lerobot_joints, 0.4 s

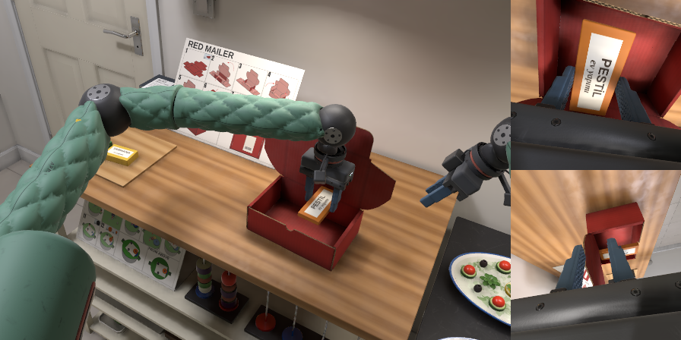R joints 110 55 -91 92 124 -84 -48, 806 -298 219, 2 50 -86, -100 4 0, 30. L joints 106 20 -92 91 104 -92 69, 774 -78 120, 0 1 -100, 4 100 1, 54. Torso joints 462. Base. Camera -3 -335 817, 69 39 -61, 52 -85 4
{"right_j1.pos": 109.7, "right_j2.pos": 55.4, "right_j3.pos": -91.1, "right_j4.pos": 92.1, "right_j5.pos": 124.1, "right_j6.pos": -84.2, "right_j7.pos": -47.9, "right_grip.pos": 28, "left_j1.pos": 106.0, "left_j2.pos": 19.6, "left_j3.pos": -92.4, "left_j4.pos": 91.4, "left_j5.pos": 104.5, "left_j6.pos": -92.5, "left_j7.pos": 69.3, "left_grip.pos": 49, "t1.pos": 462.0, "forward.pos": 0.0, "left.pos": 0.0, "turn_left.pos": 0.0}

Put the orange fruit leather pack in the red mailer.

{"right_j1.pos": 109.8, "right_j2.pos": 55.4, "right_j3.pos": -91.0, "right_j4.pos": 92.2, "right_j5.pos": 124.1, "right_j6.pos": -84.2, "right_j7.pos": -47.8, "right_grip.pos": 28, "left_j1.pos": 105.3, "left_j2.pos": 19.0, "left_j3.pos": -92.5, "left_j4.pos": 91.3, "left_j5.pos": 103.8, "left_j6.pos": -91.7, "left_j7.pos": 69.7, "left_grip.pos": 47, "t1.pos": 462.1, "forward.pos": 0.0, "left.pos": -0.1, "turn_left.pos": 0.0}
